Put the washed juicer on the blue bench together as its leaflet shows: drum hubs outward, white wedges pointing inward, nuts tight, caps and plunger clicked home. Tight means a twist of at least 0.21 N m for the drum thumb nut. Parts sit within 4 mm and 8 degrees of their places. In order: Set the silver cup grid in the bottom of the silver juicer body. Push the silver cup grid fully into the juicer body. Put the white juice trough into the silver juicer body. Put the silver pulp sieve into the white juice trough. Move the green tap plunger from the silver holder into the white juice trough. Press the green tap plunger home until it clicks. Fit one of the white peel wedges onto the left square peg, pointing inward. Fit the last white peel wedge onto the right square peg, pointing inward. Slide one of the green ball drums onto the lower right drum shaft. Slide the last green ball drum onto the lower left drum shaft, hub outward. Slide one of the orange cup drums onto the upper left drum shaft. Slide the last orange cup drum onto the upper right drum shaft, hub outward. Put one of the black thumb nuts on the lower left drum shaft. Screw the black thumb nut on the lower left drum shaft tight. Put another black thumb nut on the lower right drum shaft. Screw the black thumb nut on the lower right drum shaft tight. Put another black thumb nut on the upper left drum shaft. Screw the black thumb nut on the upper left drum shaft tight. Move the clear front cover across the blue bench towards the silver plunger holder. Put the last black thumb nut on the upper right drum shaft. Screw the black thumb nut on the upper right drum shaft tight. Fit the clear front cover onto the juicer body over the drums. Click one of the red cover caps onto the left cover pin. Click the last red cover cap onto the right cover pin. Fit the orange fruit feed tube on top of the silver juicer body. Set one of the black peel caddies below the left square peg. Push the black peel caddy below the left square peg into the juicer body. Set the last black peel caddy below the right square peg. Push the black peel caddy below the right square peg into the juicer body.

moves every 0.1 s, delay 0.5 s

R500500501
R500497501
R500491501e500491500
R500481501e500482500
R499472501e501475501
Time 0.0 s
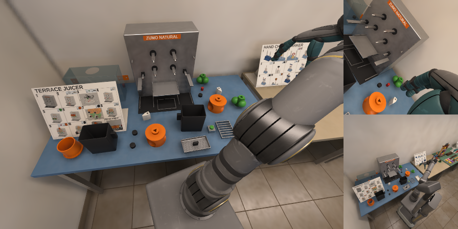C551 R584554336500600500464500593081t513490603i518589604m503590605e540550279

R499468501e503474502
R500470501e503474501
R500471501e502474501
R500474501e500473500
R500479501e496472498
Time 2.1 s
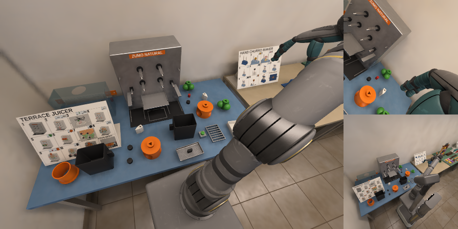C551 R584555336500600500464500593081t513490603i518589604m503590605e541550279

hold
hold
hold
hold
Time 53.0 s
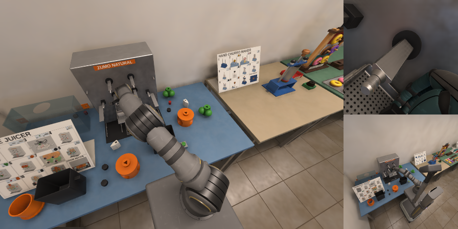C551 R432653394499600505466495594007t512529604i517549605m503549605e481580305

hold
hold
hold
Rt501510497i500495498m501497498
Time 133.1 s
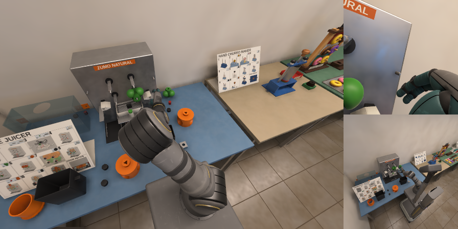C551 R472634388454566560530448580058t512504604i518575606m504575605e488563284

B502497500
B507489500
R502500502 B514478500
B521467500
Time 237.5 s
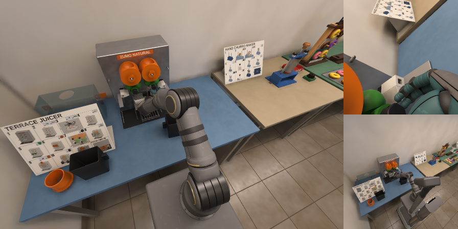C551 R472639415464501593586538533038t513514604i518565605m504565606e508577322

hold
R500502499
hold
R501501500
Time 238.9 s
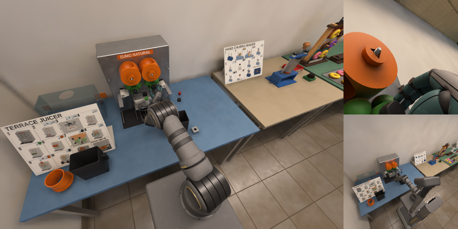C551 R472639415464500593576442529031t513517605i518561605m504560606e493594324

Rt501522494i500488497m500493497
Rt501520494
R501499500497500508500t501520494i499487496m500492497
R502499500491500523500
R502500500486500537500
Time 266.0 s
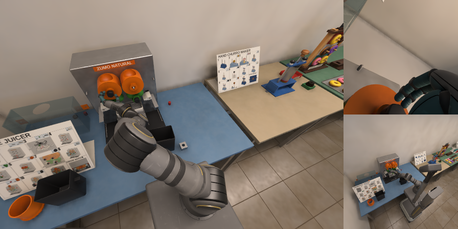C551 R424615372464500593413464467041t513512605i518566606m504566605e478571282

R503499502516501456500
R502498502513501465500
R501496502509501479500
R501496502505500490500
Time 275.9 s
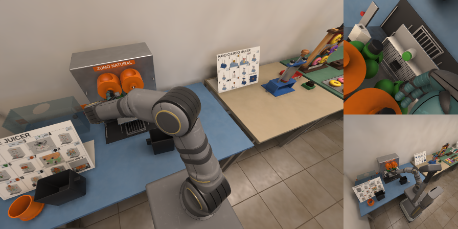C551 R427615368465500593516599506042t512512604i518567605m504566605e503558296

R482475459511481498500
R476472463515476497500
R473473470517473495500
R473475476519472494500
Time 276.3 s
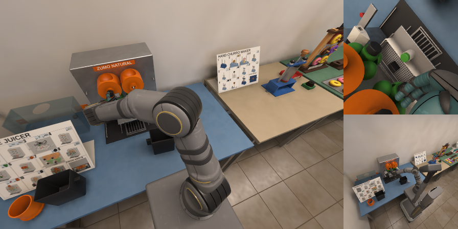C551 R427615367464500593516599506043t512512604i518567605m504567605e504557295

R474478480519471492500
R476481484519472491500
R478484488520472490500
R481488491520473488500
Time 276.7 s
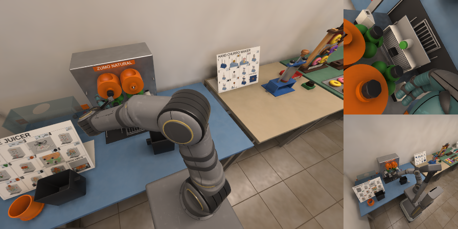C551 R420607354446490583515596522050t512508604i518571605m504570605e507554289

R483491493520473487500
R486493496520474486500
R489497499520475485500
R491499501520475484500
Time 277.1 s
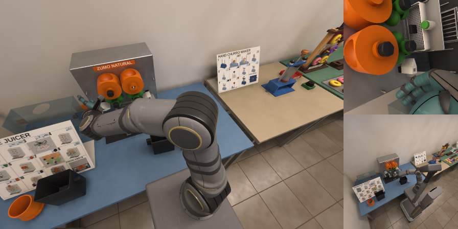C551 R411600347421480558512588547050t512508604i518571605m504570605e509552285

R493502504520476482500
R496504506519478482500
R499504506514485487500
hold
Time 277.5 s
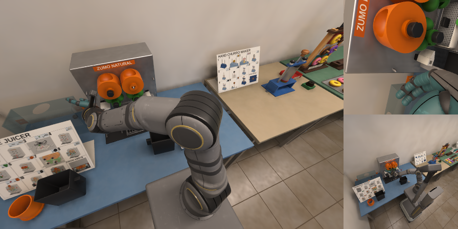C551 R404597343405483527507573568050t512508604i518571605m504570605e511552285

R500500502503496497500
hold
hold
R501500500
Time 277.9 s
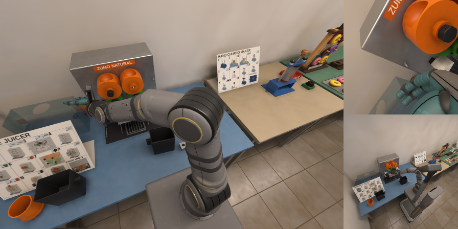C551 R402598343400499499499555583050t512508604i518571605m504570605e512552289

hold
hold
B500502500
B501508500
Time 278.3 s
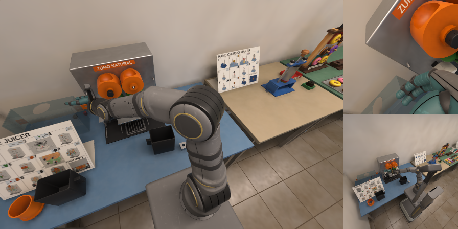C551 R402599344400504494497552586050t512508604i518571605m504570605e513553291

B502516500
B502525500
B502533499
R499500500 B503541499
B504547499
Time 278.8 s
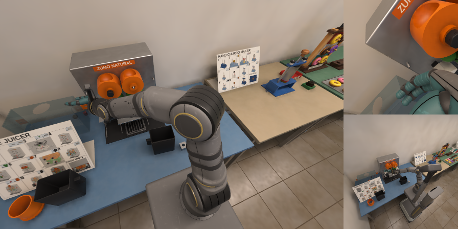C551 R402599344400504494497552585050t512508604i518571605m504570605e512553291

B505553499
B505559499
B505564500
B506567499
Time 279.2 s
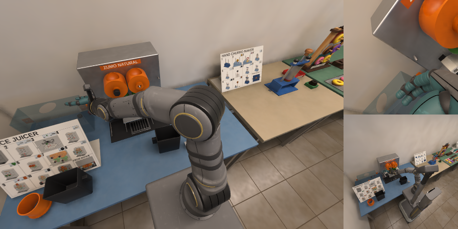C551 R401599344400504494497552585050t512508604i518571605m504570605e512553290

B506569499
B506570499
B506570499
B506569499
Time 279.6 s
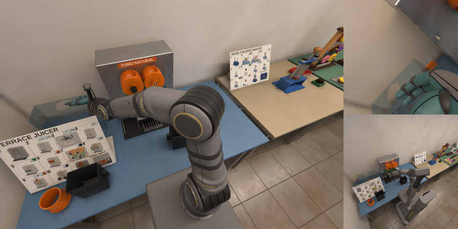C551 R401599344400504494497552585050t512508604i518571605m504570605e512553290

B505567499
B505564499
B505560499
B505555499
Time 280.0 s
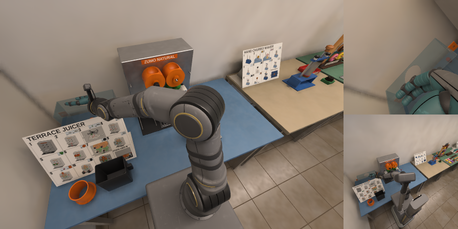C551 R402599344400504494497552585050t512508604i518571605m504570605e513553291

B504548499
B504541500
B503534500
B502526500
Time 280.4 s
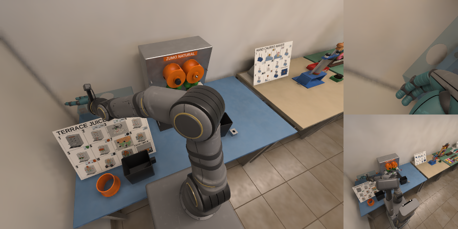C551 R402599344400504494497552585050t512508604i518571605m504570605e513552291

B501518499
B501509499
hold
hold
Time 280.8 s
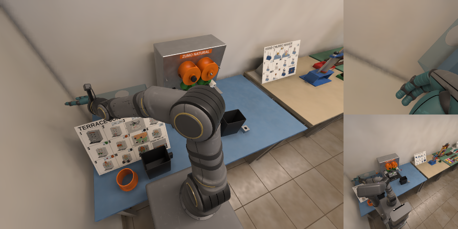C551 R402599344400504494497552585050t512508604i518571605m504570605e513552291

hold
hold
R501503505507493493500
R503507510514486485500
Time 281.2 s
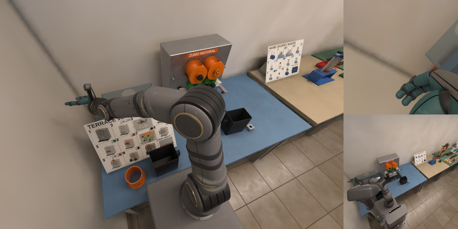C551 R402599344400504494497552585050t512508604i518571605m504570605e513552291

R506511516519481479500
R509513520520480476500
R512515524521480475500
R515516528521481474500
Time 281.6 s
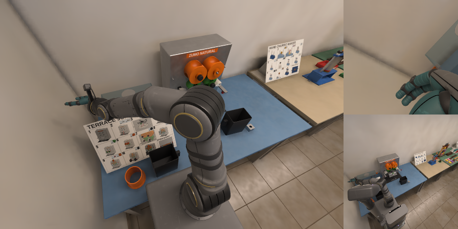C551 R402599344400504494497552585050t512508604i518571605m504570605e513553291

R519518532521483473500
R523520535520484472500
R526522539519486471500
R529523543519487470500
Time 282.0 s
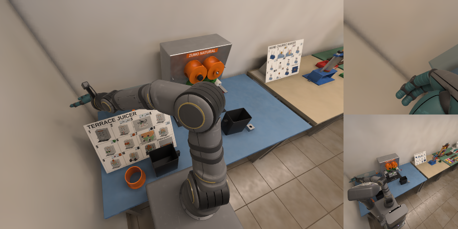C551 R403603347406526479490537592050t512508604i518571605m504570605e515555298

R532523547519489469500
R535523550519490468500
R538523552518492467500
R540523553517493467500
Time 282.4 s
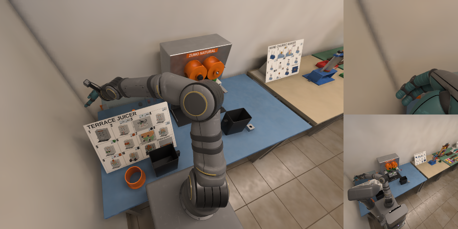C551 R409610356424558472479519596050t512508604i518571605m504570605e518560308

R539524550517495466500
R535524544516497468500
R524517530512498477500
R513509516
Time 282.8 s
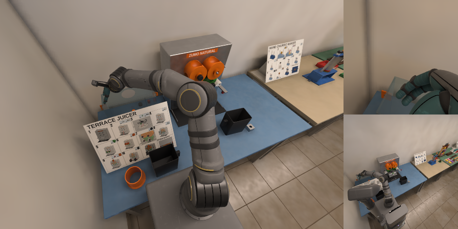C551 R419619371453585479470507595050t512508604i518571605m504570605e516565314

R505503506503500495500
hold
hold
hold
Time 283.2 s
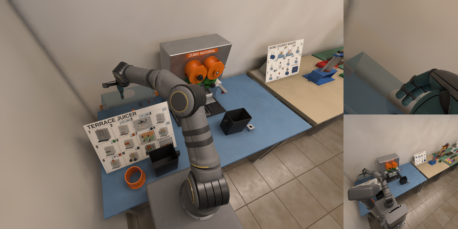C551 R433627388489599494465502594050t512508604i518571605m504570605e510571318

R502512499
R504524499e504503504
R504531499
R503531499
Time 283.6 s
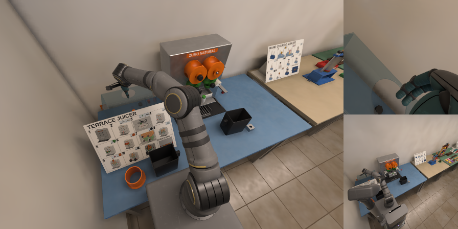C551 R437630393500600500464500593050t512508604i518571605m504570605e508572318

R502525500
R501519500
R501511500
hold
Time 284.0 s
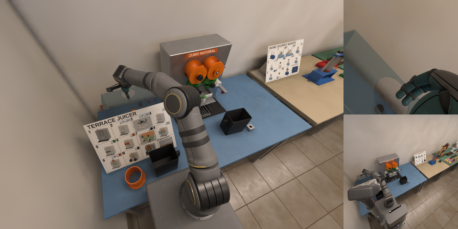C551 R437633392500600500464500593050t512508604i518571605m504570605e508573319

hold
hold
hold
hold
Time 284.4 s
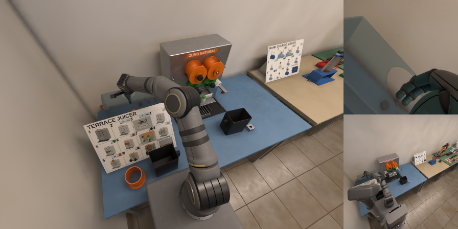C551 R438642392500600500464500593050t512508604i518571605m504570605e508574320

hold
R500499500
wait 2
Rt500506500i500494500m500495500
hold
Rt500506500m500495500
Rt500504500i500495500m500495500
Rt500504500i500495500m500495500
Rt500504500m500495500
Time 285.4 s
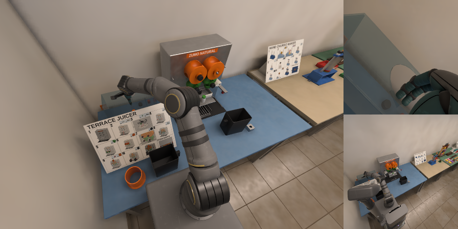C551 R437643392500600500464500593050t512508604i518571605m504570605e508575320

Ri500496500m500495500
Rt500504500i500496500m500497500
Ri500501500m500500499
Rt500504500
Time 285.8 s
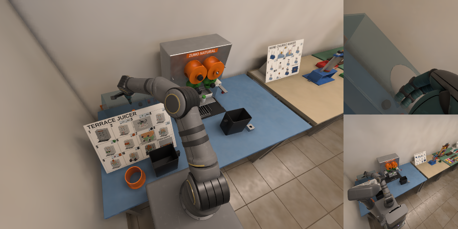C551 R437643392500600500464500593037t513514604i518564605m504564605e508575320

Rt500504500
Rt500504500
Rt500499500m499500500
Rt500504499i499496500m500498500
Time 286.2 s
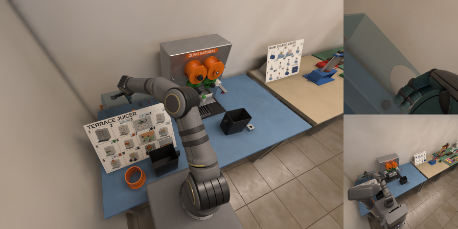C551 R437643392500600500464500593029t513518604i518559605m504559606e508575320

Rt501511497i499492499m500496499
Rt501515496i499490498m500494499
R501494500
R501484500t501515496i500491498m500494499
R501480500i500490498m500494498
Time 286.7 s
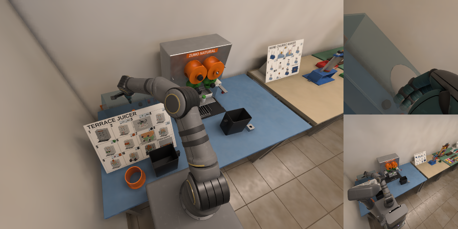C551 R437643392500600500464500593027t513521604i518562605m503561605e508575320

R500482499
hold
R501491500
hold
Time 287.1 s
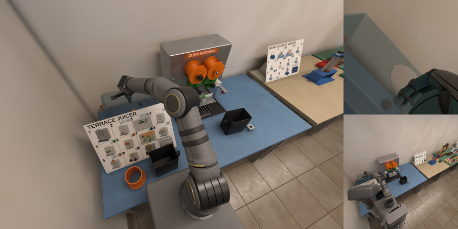C551 R438643392501600500464500593023t513524604i517559605m503560605e508575320

hold
R501490500
R501485499
R502478498
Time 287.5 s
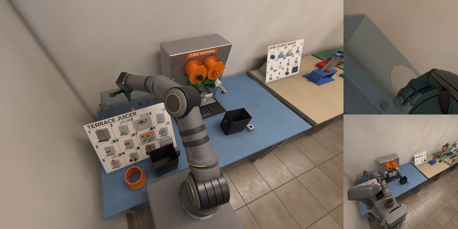C551 R438639392500600500464501593023t513524604i518559605m503560606e508574319

R502475497
R502471497
R503469497
R503465497
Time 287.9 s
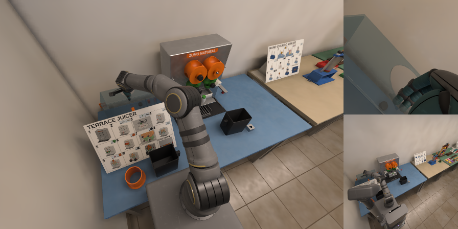C551 R438637392500600500464500593023t513524604i518559605m503560606e508573319

R503460496
R504454494
R505448493
R506440491e504491491
